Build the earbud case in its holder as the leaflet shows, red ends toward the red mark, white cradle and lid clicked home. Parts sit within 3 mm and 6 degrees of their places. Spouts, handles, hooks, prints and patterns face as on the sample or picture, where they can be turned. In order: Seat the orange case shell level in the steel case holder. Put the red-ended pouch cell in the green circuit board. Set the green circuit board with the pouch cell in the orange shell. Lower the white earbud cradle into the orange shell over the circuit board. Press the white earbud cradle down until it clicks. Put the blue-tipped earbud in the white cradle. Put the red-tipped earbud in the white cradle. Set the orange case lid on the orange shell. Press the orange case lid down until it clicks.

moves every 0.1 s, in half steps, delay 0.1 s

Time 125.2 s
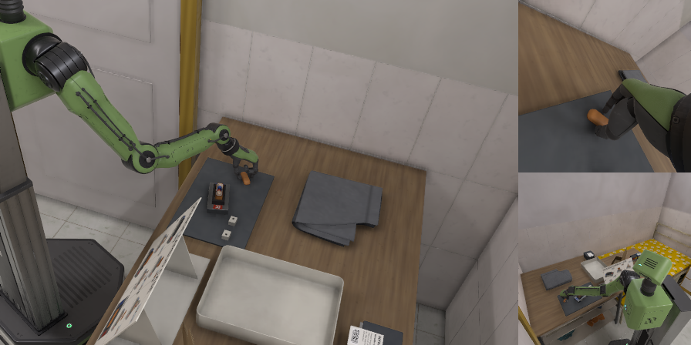C543 R520825598508598485595497531013t515527625i515567626m506544574r490540566e437770549

Rt500505500i501494500
Rt500505500i501494500
Rt500503499i500496499
Rt501504498i501495498m500500498r500500498
Rm500500497r500500497
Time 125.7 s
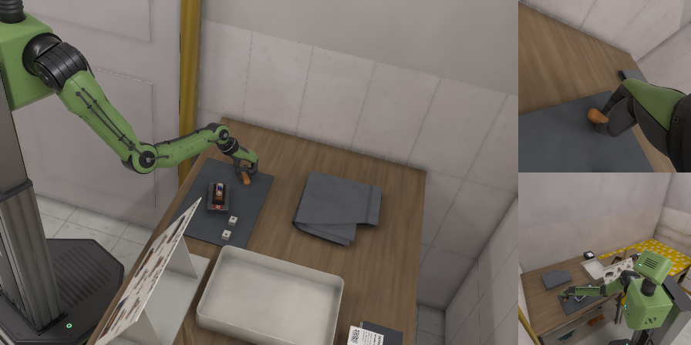C543 R520825598508599485595497531010t515529625i515564626m506544574r490540566e437770549

Rm500500497
Rt500504499i500496499m500500497r500500497
hold
hold
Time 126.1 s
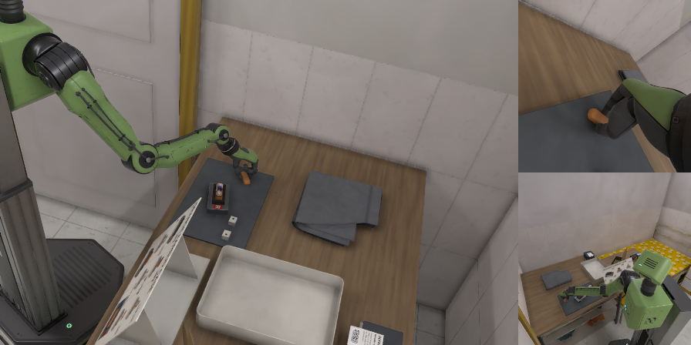C543 R520825598508598485595497531010t515529624i516564625m506544570r490540562e437770549

R500498500m500500498r499501499
R500488500e500490500
R500472500e500472500
R500456500e500458500
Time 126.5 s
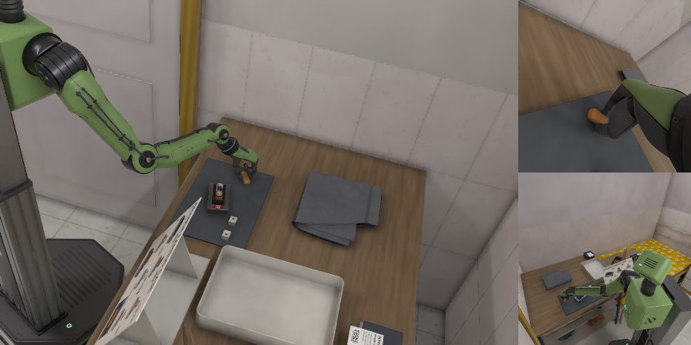C543 R520823598508598485595497531010t515529624i515564625m506544568r490541561e437768549

R500448500e500454498
R500446500e500454498
R500448500e500456498
R500458500e500456500
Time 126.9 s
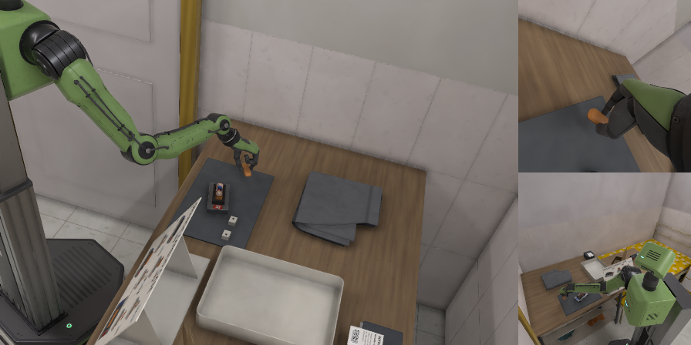C543 R520812598509598485595497531010t515529624i515564625m506544568r489541561e438758549

R500474500e500462502
R500488500
hold
hold
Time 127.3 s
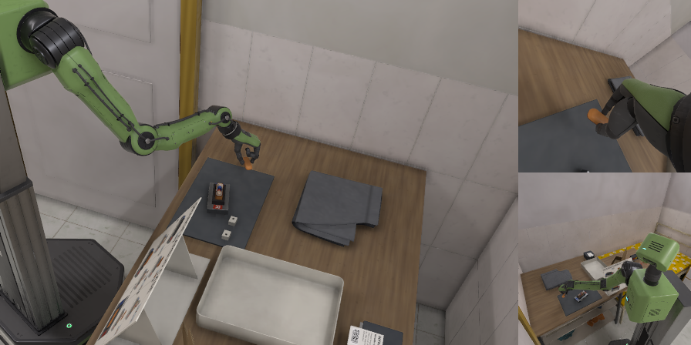C543 R520807598508598485595497531010t515529624i515564625m506544568r489541561e437753549

hold
hold
R484496478500506500500
R468494456500512500500
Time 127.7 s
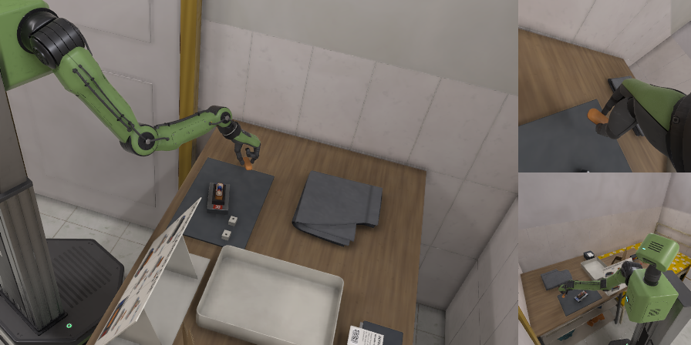C543 R520807598508599485595497531010t515529624i515564625m506544568r489541561e437753547

R455494435500518502500
R447492425500522502500
R443492422500524500500
R444492427500524500500
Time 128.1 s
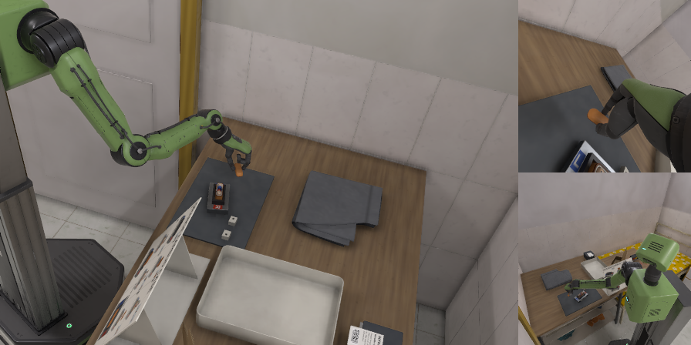C543 R510805583506599484599497517010t515529624i515564625m506544568r489541561e431754530

R452496437498520502500
R459500444498516502500
R472508459500512502500
R483516474502510502500
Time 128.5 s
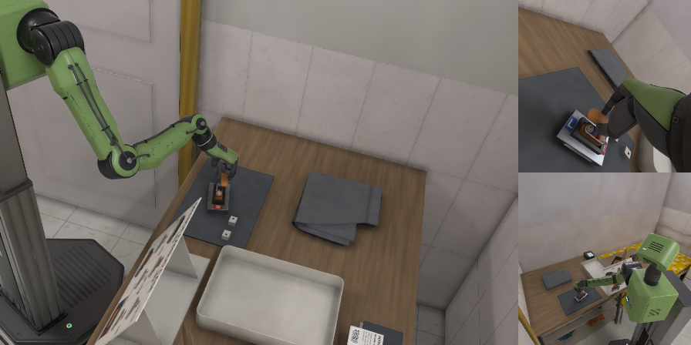C543 R500805570503598483600497503010t515529624i515564625m506544568r489541561e428751518

R492514490
hold
R500500502
hold
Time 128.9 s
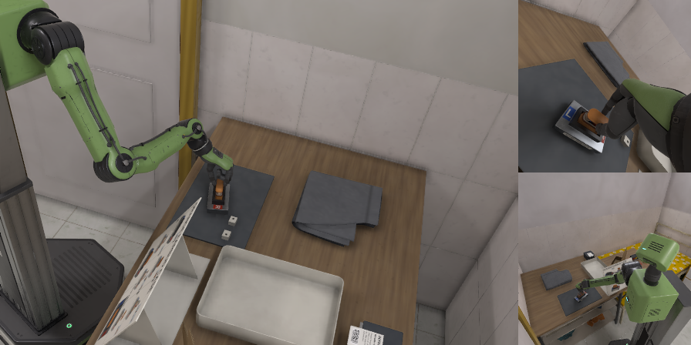C543 R498807568502599483600498500010t515529624i515564625m506544568r489541561e427751517

R498500500
R500508500e500508500
R500516500e500518500
R500520502e500520500
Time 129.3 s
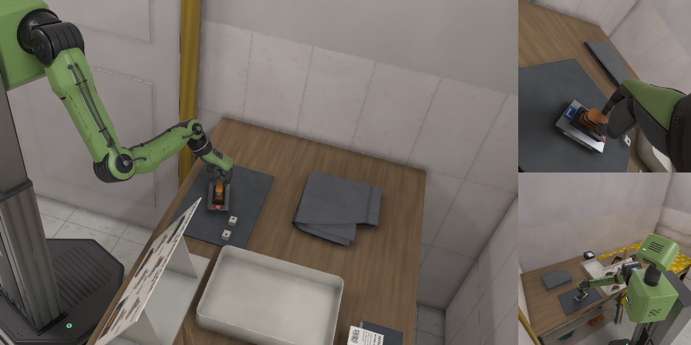C543 R498809568502599483600498500010t515529624i515564625m506544568r489541561e427752517

Re500514500
R500502500
hold
hold
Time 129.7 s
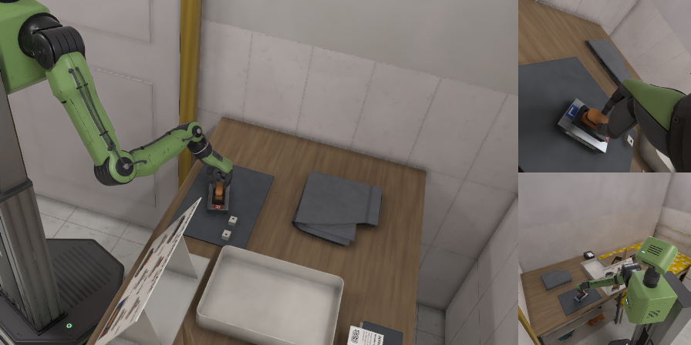C543 R498810568502599483600498500010t515529624i515564625m506544568r489541561e427754517

hold
Rt500502500i500498500
Rt500501500i500499500
Rt500499500i500501500
Rt500497500i500503500
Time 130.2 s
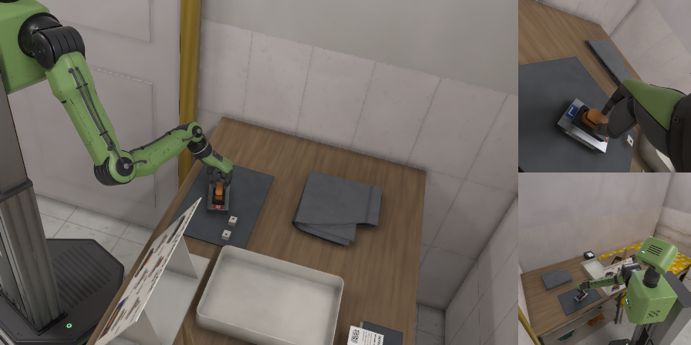C543 R498810568502599483600498500011t515528624i515564626m506544568r489541561e427754517

Rt500496500i500504500
Rt500496500i500505500
Rt500498500m500500502r500499503
Rm500499504r500499504
